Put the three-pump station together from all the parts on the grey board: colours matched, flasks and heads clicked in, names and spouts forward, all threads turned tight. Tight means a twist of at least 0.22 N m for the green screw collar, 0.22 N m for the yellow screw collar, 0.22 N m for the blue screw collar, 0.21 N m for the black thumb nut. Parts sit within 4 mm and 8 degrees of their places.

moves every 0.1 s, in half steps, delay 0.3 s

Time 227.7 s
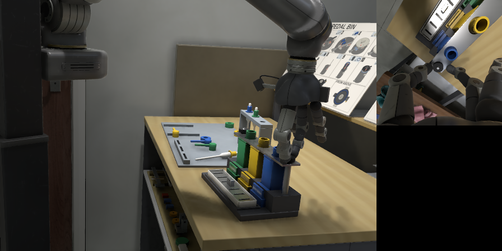C514 R564565462500600500550500586033t500471675i530623659m500527678r470625656e482452495

hold
hold
Rt500504500i500502498m500496500
hold
R500500500500502500500t500504500m500496500
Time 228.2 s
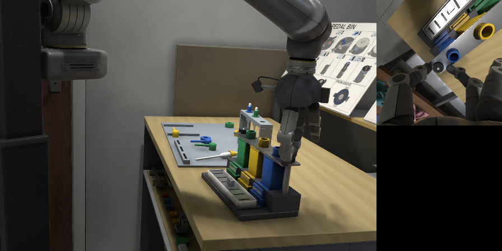C514 R564565462500600500546500589033t500470675i530623659m500527678r470625656e482452495

Rt500499500m500496500
Rm500496500
Rm500496500
R500500500500502500500m500495500
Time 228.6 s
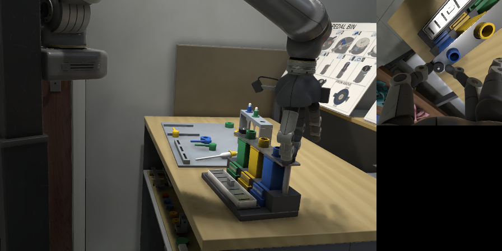C514 R564565462500600500547500588026t500473676i530622659m500522678r470625656e482452495

Rm500499500
R498500500500504500500t500509498i500500499m500487495r500496504
R498500500500510500500t500517494i500496503m500476489r500493506
R500500500500522500500t500513496i500493506m500480492r500493506
R500498500500532500500t500513496i500494505m500479491r500492506
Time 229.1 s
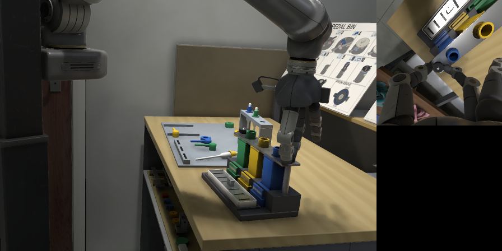C514 R564565462500600500548500588024t500472676i530622659m500520678r470625657e482452495

R500498500500540500500t500514495i500495503m500478490r500492506
R500498500500548500500t500515495i500496503m500476490r500492506
R500498500500548500500i500498502r500492505
R500498500500546500500r500492505
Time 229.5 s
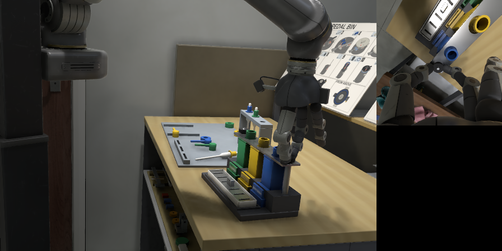C514 R564566462500600500564500577020t500475675i530613667m500518677r470616664e483452496

R500500500500544500500r500492505
R500500498500542500500t500517494i500498501m500473488r500492505
R500500498500538500500t500519492i500496502m500470485
R498500500500534500500t500522492i500496502m500467483
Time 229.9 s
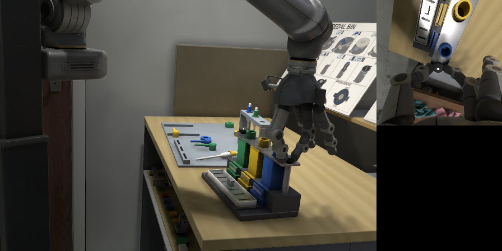C514 R564565462500600500587500549019t500475675i530608670m500518677r470606671e484451499

R498502500498530500500t500522491i500496502m500466482
R498504498500528500500t500520492i500495502m500467483
R496510499500524500500t500513495m500474487
R496510499500518500500i500496502m500473486r500500499
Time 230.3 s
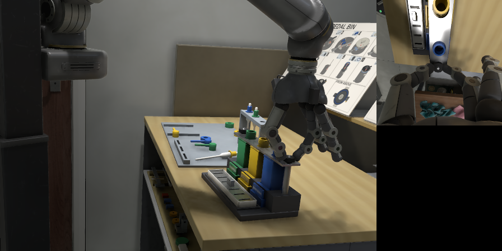C514 R564564462500600500597500524012t500479674i530604672m500514676r470599675e485451501

R496510499500512502500t500514494i500496502m500472485
Ri500496502r500499500
Rr500496502
R498510500500500500500
